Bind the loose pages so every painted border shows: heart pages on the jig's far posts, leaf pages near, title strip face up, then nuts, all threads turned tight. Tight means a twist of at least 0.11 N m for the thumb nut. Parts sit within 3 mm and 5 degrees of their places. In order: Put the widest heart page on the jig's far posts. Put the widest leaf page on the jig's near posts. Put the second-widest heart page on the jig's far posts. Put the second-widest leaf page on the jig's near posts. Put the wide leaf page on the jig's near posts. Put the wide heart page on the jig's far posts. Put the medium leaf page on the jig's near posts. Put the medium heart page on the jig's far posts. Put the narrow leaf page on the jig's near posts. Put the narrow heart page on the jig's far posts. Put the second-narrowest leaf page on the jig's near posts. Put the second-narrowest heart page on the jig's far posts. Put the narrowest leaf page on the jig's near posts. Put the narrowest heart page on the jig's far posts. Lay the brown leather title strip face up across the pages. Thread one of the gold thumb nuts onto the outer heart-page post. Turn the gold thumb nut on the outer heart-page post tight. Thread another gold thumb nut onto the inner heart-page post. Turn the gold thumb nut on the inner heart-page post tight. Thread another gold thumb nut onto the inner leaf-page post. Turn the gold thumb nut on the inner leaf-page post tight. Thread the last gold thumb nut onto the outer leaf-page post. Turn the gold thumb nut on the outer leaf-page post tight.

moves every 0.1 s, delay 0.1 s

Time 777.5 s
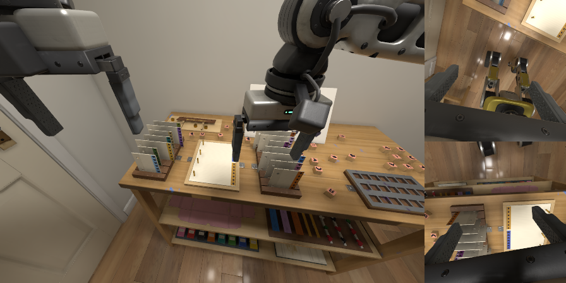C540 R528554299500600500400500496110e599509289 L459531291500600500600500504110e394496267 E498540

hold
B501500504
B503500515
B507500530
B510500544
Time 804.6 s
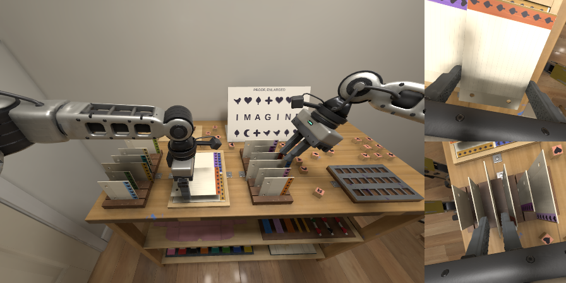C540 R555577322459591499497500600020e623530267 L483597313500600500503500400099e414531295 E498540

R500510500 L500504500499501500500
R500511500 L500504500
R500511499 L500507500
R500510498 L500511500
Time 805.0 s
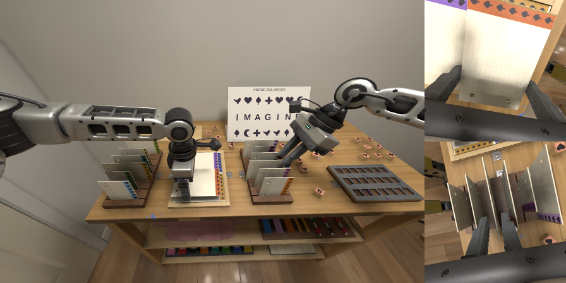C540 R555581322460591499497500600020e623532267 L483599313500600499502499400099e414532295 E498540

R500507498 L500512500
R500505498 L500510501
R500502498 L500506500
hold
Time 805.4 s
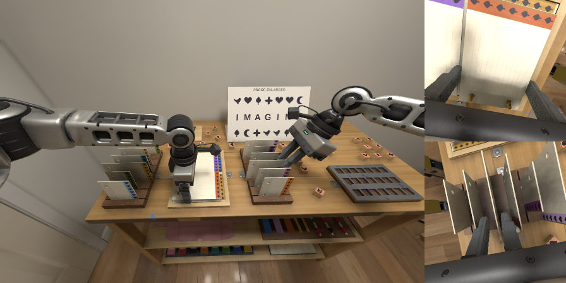C540 R555584321460591499497500600020e623532266 L483604313500600499502499400099e415535295 E498540

hold
R500500500500500500480 L500501500500500500511
hold
hold
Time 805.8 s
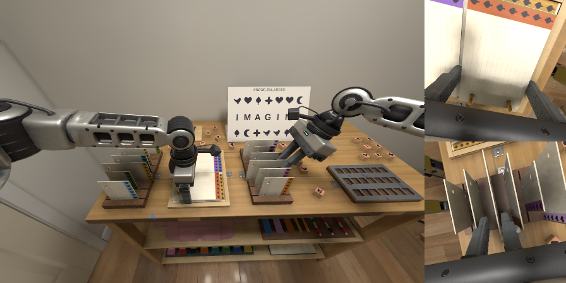C540 R555584321460591499497500600012e623533266 L483604313500600500502500400099e415535295 E498540

hold
R500498500 L500499500
R500488500 L500490500
R499476500 L500479500
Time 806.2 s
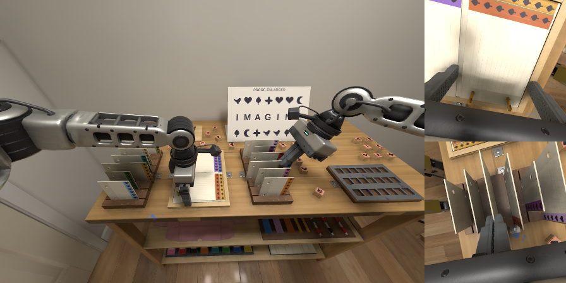C540 R555584321460591499497500600001e623532266 L483603313500600500502500400110e415535295 E498540

R493463500 L502472498506500500500
R487454500 L505470496512500500500
R484451500e492481512 L506472494515500500500
R482454501499500500500 L506474493516500500500
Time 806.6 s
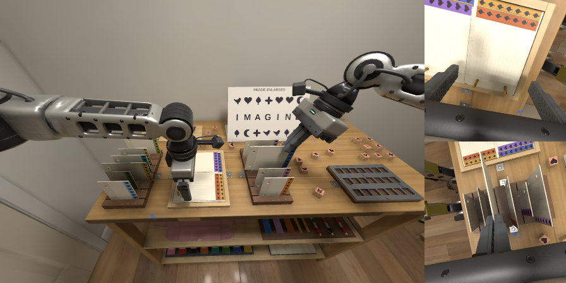C540 R551566321460591499497500600001e622529268 L485591312500599512502512401110e414529295 E498540

R473470506492500500500 L506475494517500500500
R464489511486500500500 L506477496517500501500e509479501
R460501515483500500500 L506479498516500501500
R461505514482500500500 L505481499516499500500
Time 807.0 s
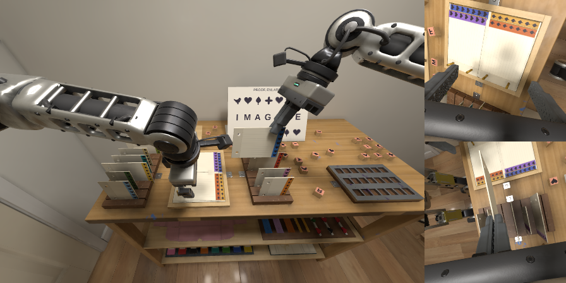C541 R538556324460590486497514599001e613522280 L487581310499593537502537407110e416521295 E498540

R462507513482500499500 L503483502517499500500
R463509512482500499500 L502485505517500501500
R465512510482500500500 L501487507516500501500
R466515506482500500500 L501489508516500501500
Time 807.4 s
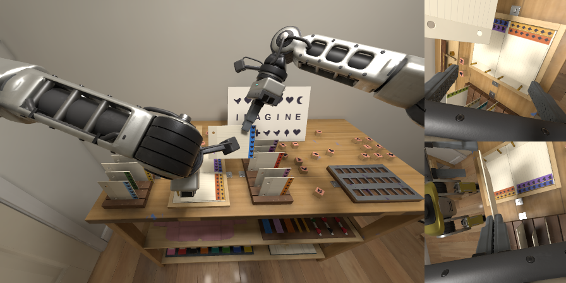C540 R522559330461583460497542591001e593523297 L489573311499580559502560420110e421515296 E498540

R464517500483501500500 L500491506513500500500
R463519494484501500500 L500493504510500500500
R469517491487500500500 L500497502
R477512491491500500500 L501499501
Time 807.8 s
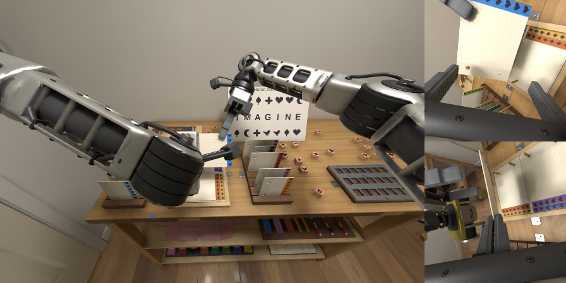C540 R506567329461570440498564577001e574530305 L489570313498568573502573432110e424513296 E498540

R487506494 L500500500500500500500
L500500500
hold
hold
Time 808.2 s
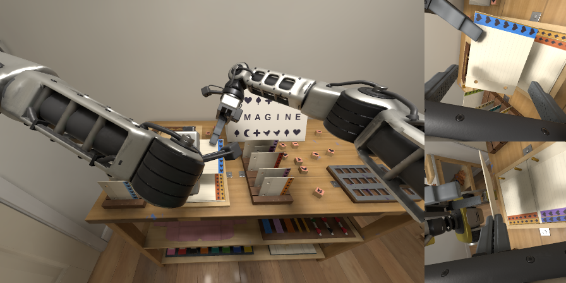C540 R501569327461567437498568573001e569533306 L489570314498568573502573432110e424513296 E498540

R500500500500500500500
hold
L500502502
L500506507
L499510511
L499513514
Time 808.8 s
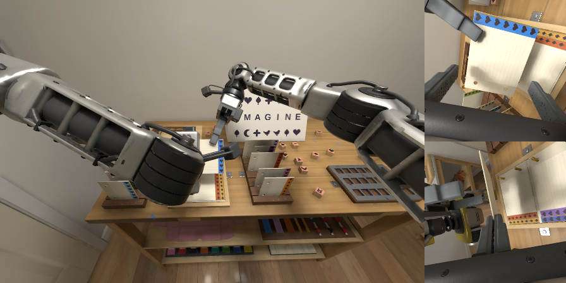C540 R501569327461567437498568573001e569533306 L489571315498568573502573432110e424514297 E498540

L499512514500501501500
L500510511
L500506506
L500503502
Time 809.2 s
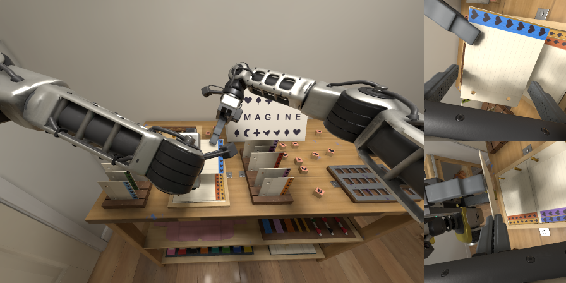C540 R501569327461567437498568573001e569533306 L488576321498568573501573432110e423517297 E498540

hold
hold
L500499500500500500484
hold
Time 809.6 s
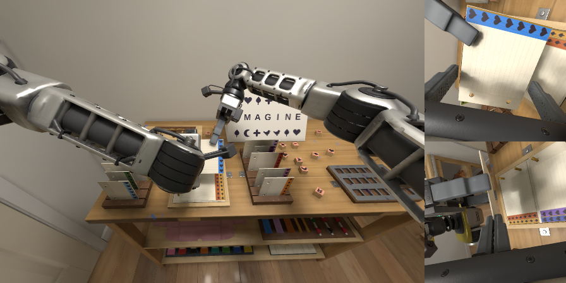C540 R501569327461567437498568573001e569533306 L488577321498568573501573432110e423517297 E498540

hold
hold
R500500500500500500519
hold
hold
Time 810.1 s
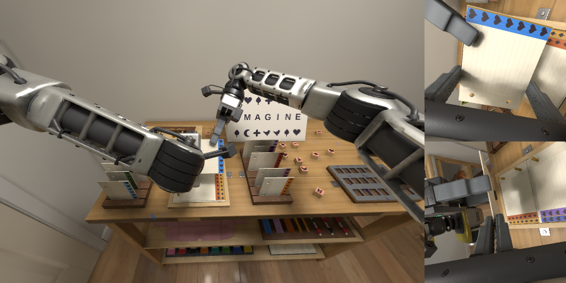C540 R501569327461567437498568573019e569533306 L488576321498568573501573432099e423517297 E498540

hold
R506497503
R516490509
R525486513502500499500 L500502502498500500500
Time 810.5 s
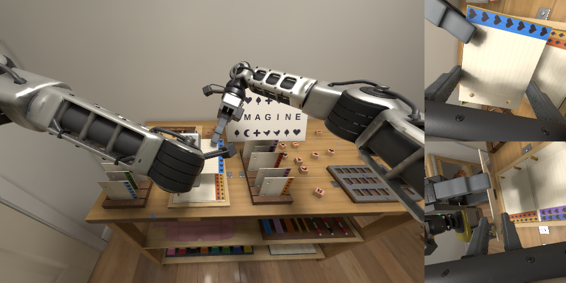C540 R503568328461567437498568573020e569533306 L488576321498568573501573432099e423517297 E498540

R531488512506499496500e514484496 L499506505494500500500
R528493506510497494500 L497510509489499500500
R520500497514497493500 L496512512485499499500
R514506492516497492540 L496513513484500499500
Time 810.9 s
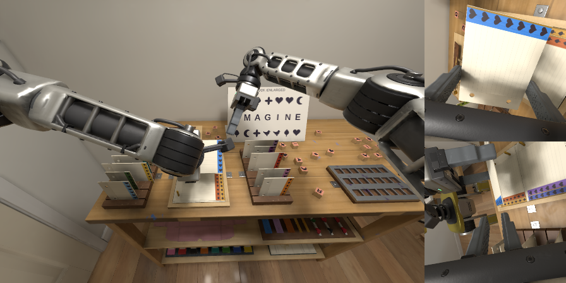C540 R515564331467576444500559580020e574527304 L488580324497577564501564423099e421518296 E498540

R512507491516496492540 L496512513484500499500e492501497
R511507491516496492540 L496513513484500499500
R512507492516497492540 L495512514484500500500
R512506492515497492539 L495512513483500500500
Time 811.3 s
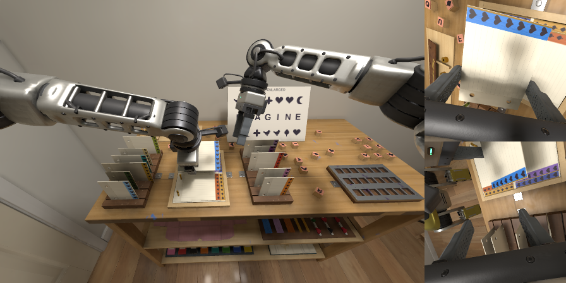C540 R521567327480591464501537593085e585522300 L486585330498590543502543410099e417520295 E498540

R511506492515497492500 L496512512483500499500
R511506491516497492500 L496512513484500499500
R512505492516496492500 L496512513484500500500
R511505493513497493500e509489492 L497512512485500499500
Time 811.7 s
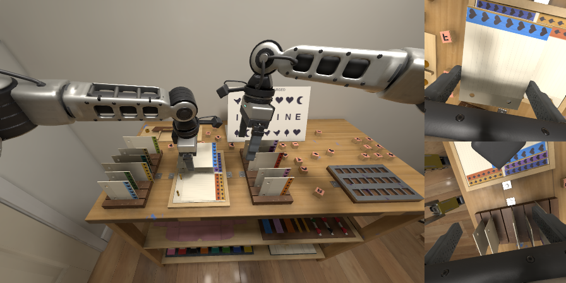C540 R526570324492599487500513599110e592518296 L484591336499598518502518402099e419524297 E498540

R508504494510498494500 L497514511486500499500
R504501496507498496500 L497514508490500500500
L499511504496500500500
R500500500500500500500 L499507501
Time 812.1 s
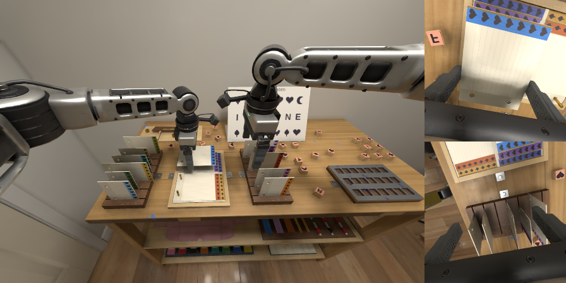C541 R529571322500600500497500600110e595514293 L483596340500600500502500400099e424530299 E498540

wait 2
L500500500
hold
L500501500
L500503500499500500500
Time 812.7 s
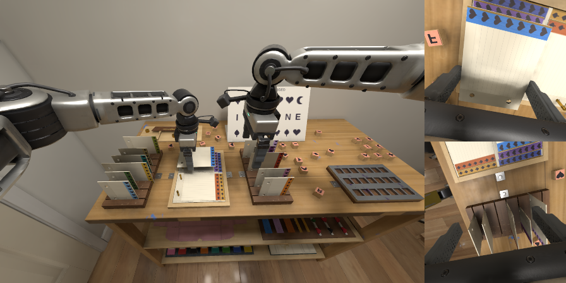C540 R528571322500600500497500600110e595514294 L483598340500600500503500400099e424531299 E498540

L500505500
L500508499
L500511499
L500513500
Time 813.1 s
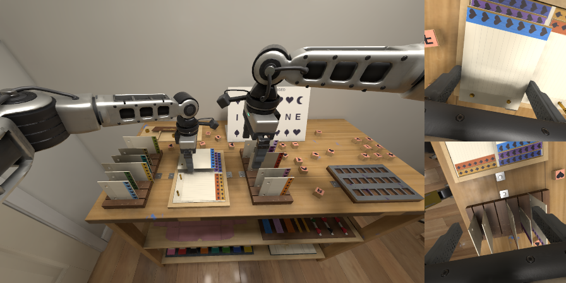C540 R528571322500600500497500600110e595514294 L482601340500600499503499400099e424532299 E498540

L500510500500500500511
L500505500
hold
hold
L500494500e501493501
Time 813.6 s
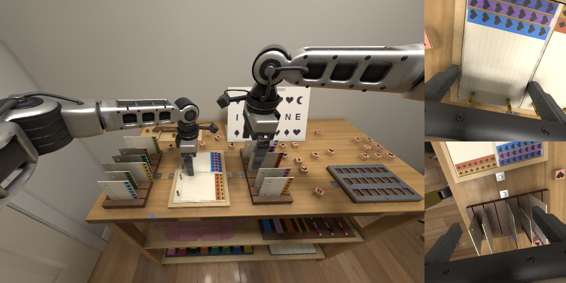C540 R528571322500600500497500600110e595514294 L482604340500600499503499400110e425534299 E498540

L500483500
L497470500
L492460500
L487454500500500500460
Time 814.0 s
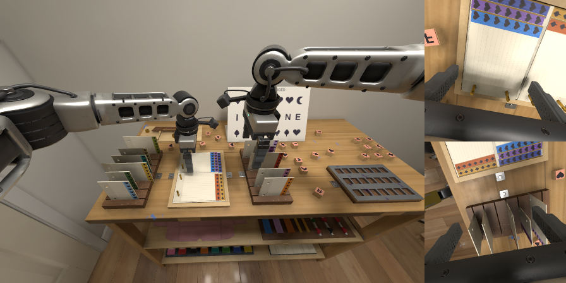C540 R528571322500600500497500600110e595514294 L482597340500600499502499400110e424530299 E498540

L483454498500500499460
L475462494500500497460e473481486
L465475488500500493460
L458487484500500491461
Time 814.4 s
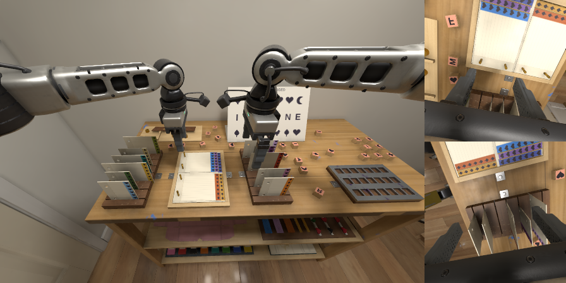C540 R528571322500600500497500600110e595514294 L474578339502600500503500400059e415521295 E498540

L456495481500499490500
L456499480500500489500
L456499480500500489500e457509458
L456499480500500489500e462508455
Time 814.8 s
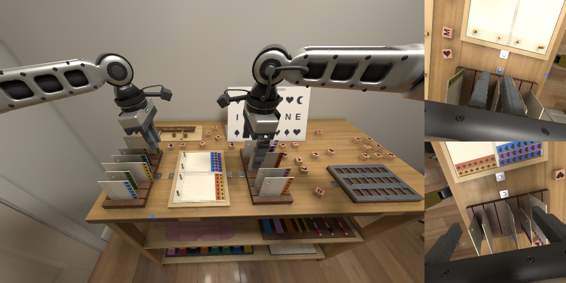C540 R528571322500600500497500600110e595514294 L455574331518598501503501400020e393524280 E498540

L456498481500500489500e468509455
L456500481499500489500
L455502482499500490500
L460505487500500493500
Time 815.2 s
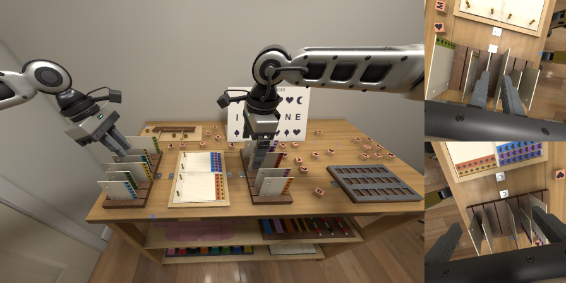C540 R528571322500600500497500600110e595514294 L436574322534594501503500400020e379528260 E498540

L470508493500500497500
L481509498
hold
L498501500500500500500
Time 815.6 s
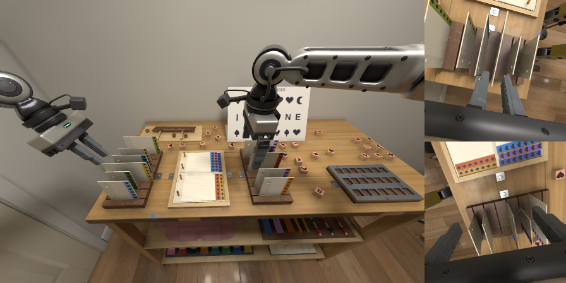C540 R528571322500600500497500600110e595514294 L422577318541591501503500400020e375531250 E498540

L500500500
hold
L500503501
L500508500
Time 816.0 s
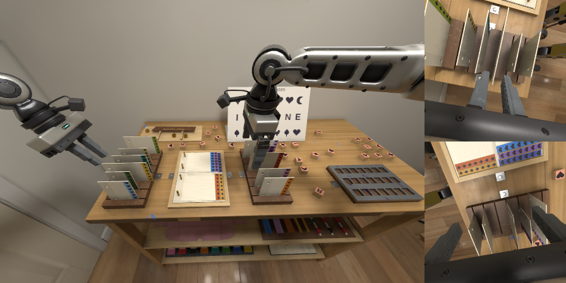C540 R528571322500600500497500600110e595514294 L421577318541591501503500400020e375531249 E498540

L500512500
L500515499
L500514499
L500509497
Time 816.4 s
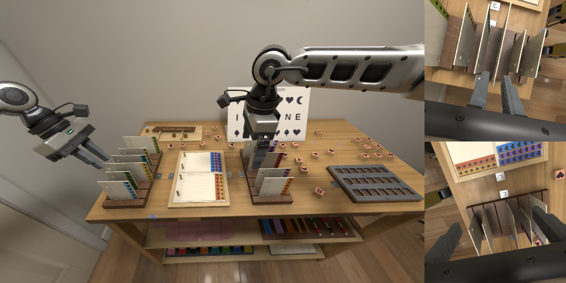C540 R528571322500600500497500600110e595514294 L422582318541591501503500400020e375532249 E498540

L501504497
hold
hold
L500500500500500500480
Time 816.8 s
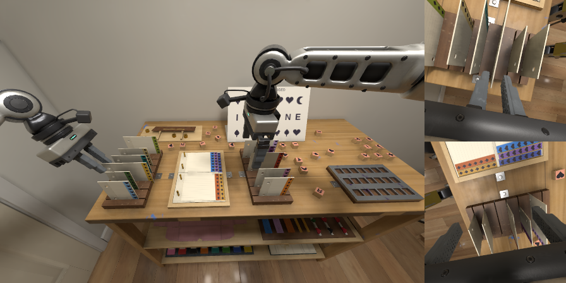C540 R528571322500600500497500600110e595514294 L422584317541591501503500400020e375533249 E498540

hold
hold
hold
L500498500
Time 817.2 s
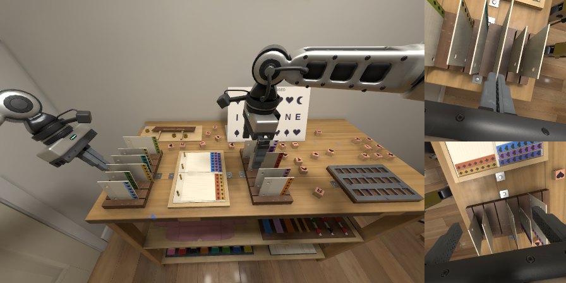C540 R528571322500600500497500600110e595514294 L422584317541591501503500400001e375533249 E498540

L500488500
R499500500501500500500 L501475500
R494500498505500500500 L507461500
R487501497509500500500 L514452501e504486510
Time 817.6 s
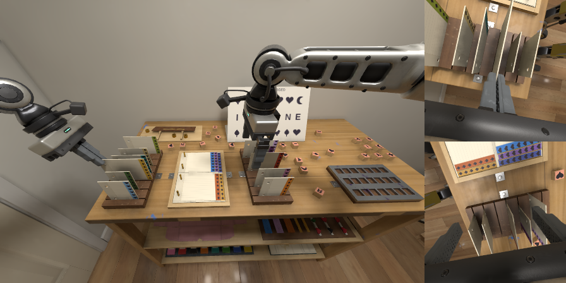C540 R528571322500600502497498600110e595514294 L422577317541591501503500400001e375532249 E498540

R481501496513500500500 L518449501499500500500
R477500495516500500500 L521453503497500500500
R475500495518500501500 L529473509491500500500
R474500495518500501500 L537493515484500499500
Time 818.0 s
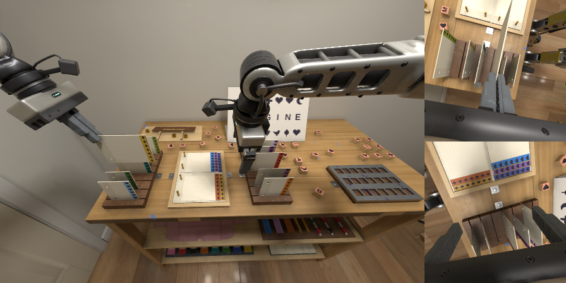C540 R519571320500597523497477597110e591512295 L431556318541591498503497400001e377526255 E498540

R475500495517500500500 L541504518481500499500e531493550
R474499495517500500500 L542507517481500499500e536493548
R474498494517500501500 L542509515481500499500
R475498494517500501500 L543512514481500500500
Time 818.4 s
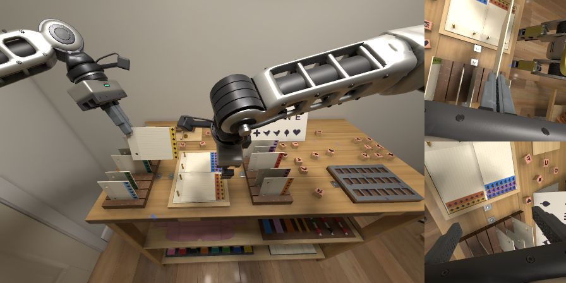C540 R508571317499588548497452588110e580507298 L449557326542587473503469405001e390522276 E498540

R475498494517500501500 L545517511482500500500
R476498494517500501500 L548519507482500499500
R480499495514500500500 L549518500484500499500e542513524
R486499497510500500500e473495499 L549515493486500500500e536511518
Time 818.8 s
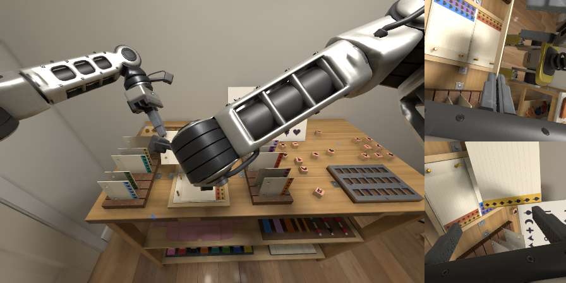C540 R497570314498573569498431573110e563505301 L469565330542575449502443418001e410526293 E498540

R493499498505500500500 L541511491490500500500e529510513
L529507493493500499500
L515503496
hold
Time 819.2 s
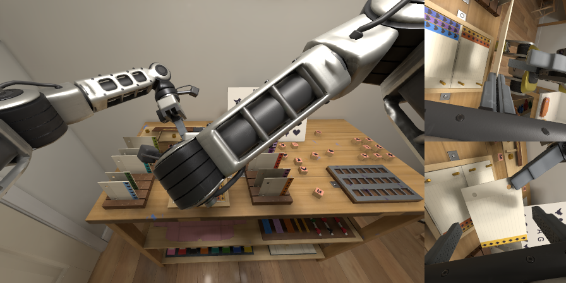C540 R494570314498568573498427568110e555504301 L484569327542567439502432427001e423531299 E498540

hold
hold
hold
hold
R500507508
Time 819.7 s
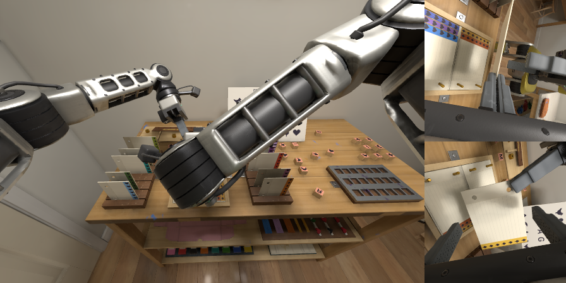C540 R494570314498568573498427568110e555504301 L485569326542567439502432427001e423532299 E498540

R500514515
R500515517
R499512514
R499507508
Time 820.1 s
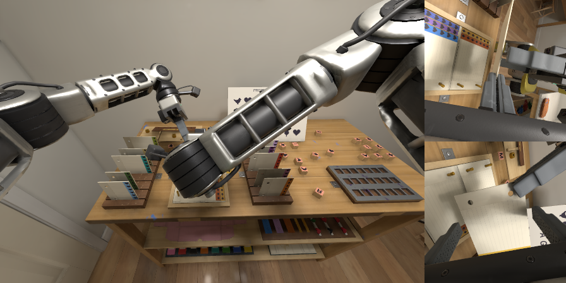C541 R494576320498568573498427568110e556507302 L485569326542567439502432427001e423531299 E498540

hold
hold
R500500500500500500484
R500500500
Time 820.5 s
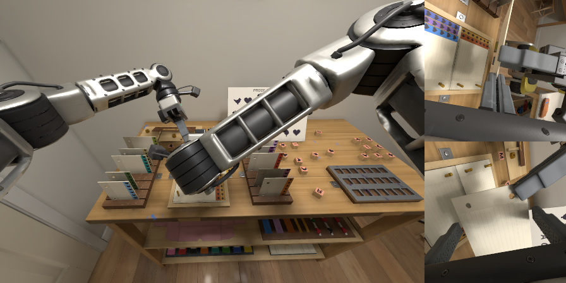C540 R494577321498568573498427568105e556508302 L485569326542567439502432427001e423532299 E498540

hold
hold
L500500500500500500519
hold
hold
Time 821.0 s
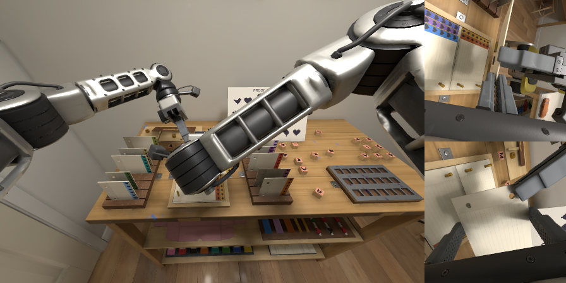C540 R494577321498568573498427568099e556508302 L485569326542567439502432427019e423532299 E498540

hold
L499499501
L489494506
L478488511
R498504499496500500500 L467487516503499500500
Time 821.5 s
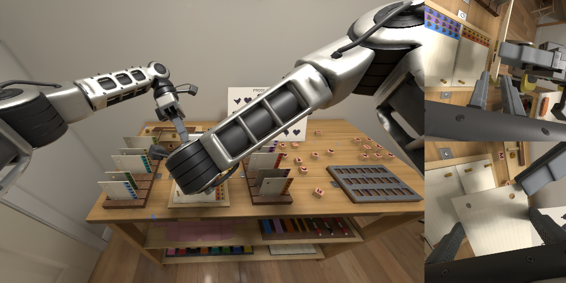C540 R494577321498568573498427568099e556508302 L482567328542567439502432427020e423531299 E498540

R496508497491500500500 L460489519507500500500
R494510496487500500500 L459497518512500501500e483490494
R492512495484500500500 L461506516516500501500e474491488
R492513495484500500500 L462510515518500501500e471493486
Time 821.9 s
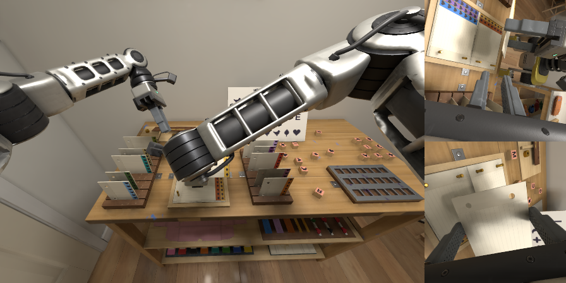C540 R492580320499579562498438579099e557510303 L465564336542575449502443418020e418527297 E498540

R492514495484500500500 L462511515518500501500
R493513495483500500500 L463510515518500501500
R493513495483500500500 L463510515518500500500
R492512495484500500500 L463509515518500500500
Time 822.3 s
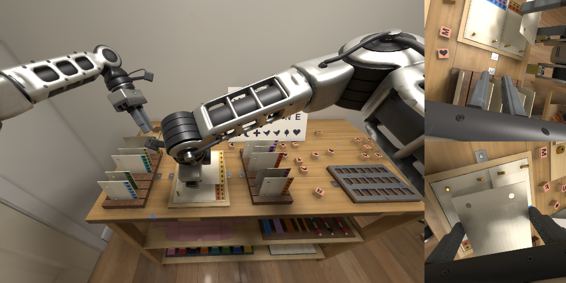C540 R489585318499590543498457590099e558515304 L450568341541585468503464407020e406526290 E498540

R492512494484500500500 L462509515518500501500
R492512494484499500500 L460510515518500501500
R493512494484499499500 L460512514516500500500e480504482
R493514495485500499500 L466512508510500500500e486503486
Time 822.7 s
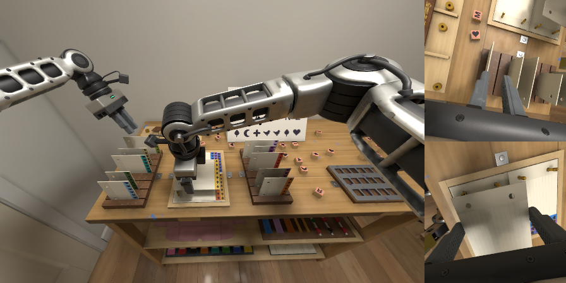C540 R485591315499599516497484599099e557521306 L431573349541591496503494400020e395528282 E498540

R494515496487500500500 L475511503
R497513497492500500500 L487507500
R499509499 L497502500
R500505500
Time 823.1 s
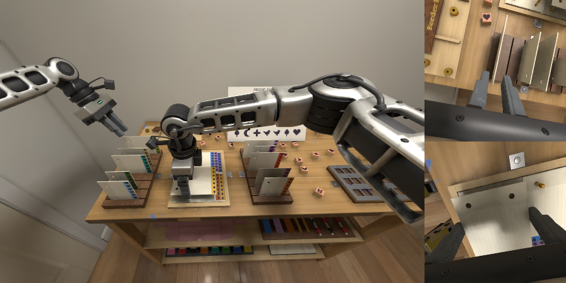C541 R483597313500600500497500600099e554528306 L422577350541591501503500400020e391529278 E498540

hold
hold
hold
R500501500 L500505500
R500504500 L500511500
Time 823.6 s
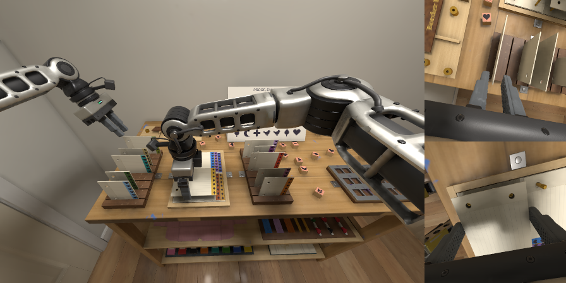C540 R483598313500600500497500600099e554529306 L422577350541591501503500400020e391529278 E498540

R500508499 L500515500
R500510500 L500515499
R500511500 L500511497
R500510500 L500506497
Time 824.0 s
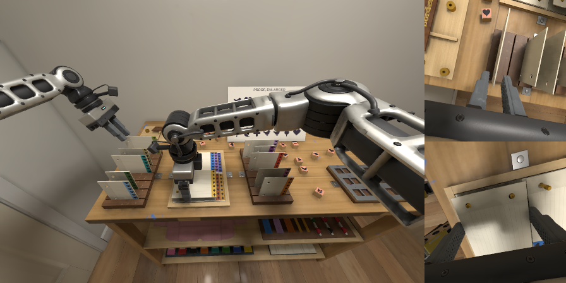C540 R483601313500600500497500600099e553530306 L422583350541591500503499400020e391532278 E498540

R500506500 L500503498
hold
hold
R500500500500500500511 L500500500500500500480
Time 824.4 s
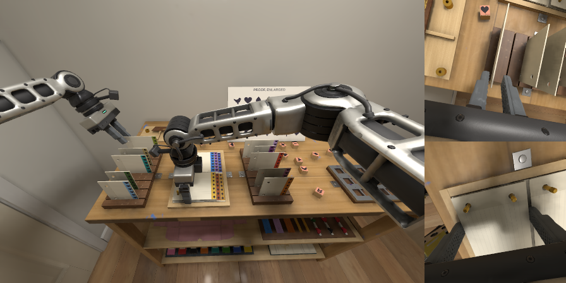C540 R483604313500600500497500600099e553532306 L422584349541591501503500400020e390532277 E498540

hold
hold
hold
R500499500 L500498500
R500490500 L500488500
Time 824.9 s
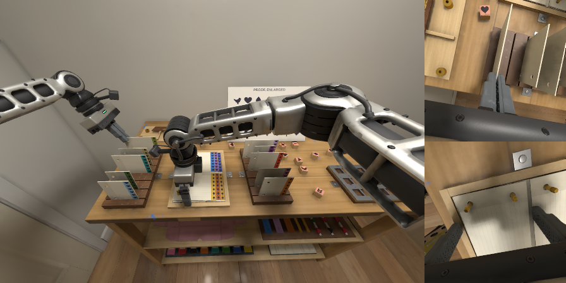C540 R483604313500600500497500600110e553532306 L422584349541591501503500400001e390532277 E498540

R501479500 L501476500
R505472498505500500500 L507462500e502484501
R509471495512500500500 L514452500e505478504
R512472494515500500500 L518448500e508478506
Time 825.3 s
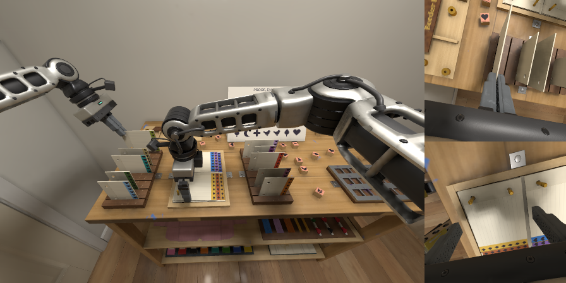C541 R484596313500600503497497600110e555527306 L424575349541591501503500400001e391529277 E498540

R513475494516500500500 L521453498498500500500e510481506
R513477495517500501500 L532472491492500500500e514486511
R512478495517500501500 L544491483485500500500e518494515
R510479497516500500500 L551502479482500499500e520498517
